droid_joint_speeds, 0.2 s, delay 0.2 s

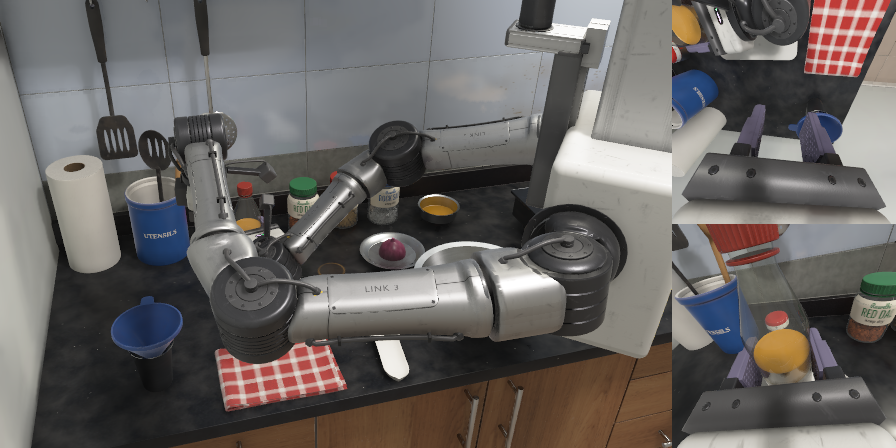R joints 80 -6 -117 61 18 -104 -60, 666 -17 119, 76 -64 -10, -64 -77 1, 54. L joints 84 34 -70 86 84 -99 -98, 606 182 258, 8 -11 -99, -52 84 -13, 45. Torso joints 367. Base. Camera 26 929 849, 36 -77 -54, -90 -43 1

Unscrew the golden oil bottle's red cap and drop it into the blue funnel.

[0.00, -0.04, 0.01, 0.01, 0.00, -0.03, -0.01, 0.47, 0.34, -0.58, -0.49, -0.64, 0.23, 0.16, -1.29, 0.52, -0.005, 0.000, 0.000, 0.00]
